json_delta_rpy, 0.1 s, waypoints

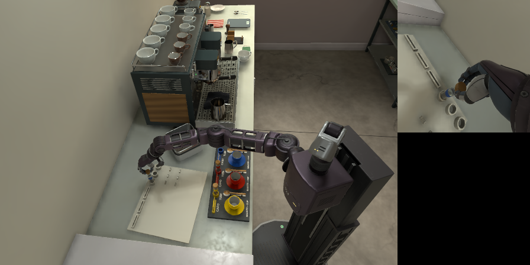R 667 -409 90, 0 0 -100, 99 -15 0, 18, tips 13 24 104, 20 55 105, 5 55 105, -8 35 48, -18 35 44. Base. Camera 550 422 1208, -13 -66 -74, -96 28 -8

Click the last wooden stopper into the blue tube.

{"arm": {"position": {"x": -1.3, "y": -0.6, "z": -12.3}, "grip": 0.06, "thumb": {"thumb_x": 0.7, "thumb_y": 12.7, "thumb_z": -3.7}, "index": {"index_x": -1.2, "index_y": -6.6, "index_z": -1.7}, "middle": {"middle_x": -0.3, "middle_y": -6.4, "middle_z": -1.9}, "ring": {"ring_x": -0.1, "ring_y": -0.4, "ring_z": 0.6}, "little": {"little_x": 0.4, "little_y": -0.3, "little_z": 0.3}}}
